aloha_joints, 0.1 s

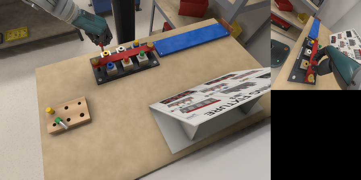R joints 62 97 -67 133 117 -58 -51, 320 -232 988, 1 0 -100, 21 98 0, 12, tips 15 34 124, 24 60 125, 6 61 125, -10 43 56, -22 42 51. Torso joints 699. Base. Camera 757 -259 1386, -43 17 -89, 37 93 0
[1.075, 1.695, -1.164, 2.315, 2.038, -1.011, -0.897, 0.12, 0.015, 0.034, 0.124, 0.024, 0.060, 0.125, 0.006, 0.061, 0.125, -0.010, 0.043, 0.056, -0.022, 0.042, 0.051, 0.699, 0.000, 0.000, 0.000]

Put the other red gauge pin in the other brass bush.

[1.059, 1.687, -1.179, 2.336, 2.028, -0.995, -0.912, 0.00, 0.016, 0.048, 0.119, 0.022, 0.053, 0.123, 0.006, 0.053, 0.122, -0.010, 0.044, 0.055, -0.021, 0.041, 0.051, 0.699, 0.000, 0.000, 0.000]
